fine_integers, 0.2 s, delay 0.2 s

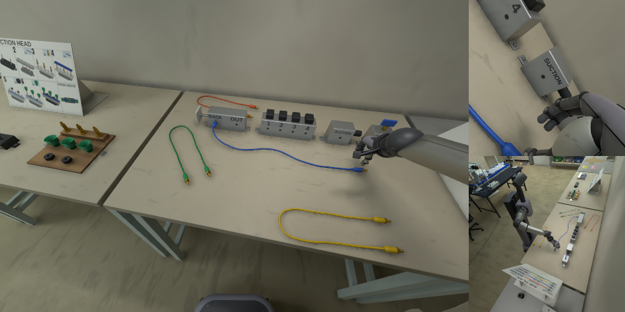R 537 -430 911, 3 -16 -99, 98 -19 6, 32, tips 12 17 104, 20 62 105, 5 62 105, -8 34 56. Base. Head 0 49. Camera 129 -2 1383, 66 0 -75, 0 -100 0
53728,-43018,91074,23160,19096,-1187,3223,1233,1697,10435,1975,6174,10545,506,6186,10501,-811,3362,5555,0,0,0,21,8500

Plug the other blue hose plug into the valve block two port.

53602,-43745,90720,23300,18882,-1236,3207,1238,1679,10439,1972,6169,10547,516,6221,10536,-814,3446,5501,16,14,1,32,8497
